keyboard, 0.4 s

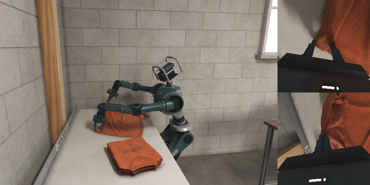R -310 551 1934, -50 86 -7, 83 50 24, 3. L -345 703 1580, -19 98 3, 98 20 -10, 50. Base. Camera 1527, 0 23 97, 100 0 0

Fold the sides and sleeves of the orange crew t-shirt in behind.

R> x2 L> d3 f2 l2 x15
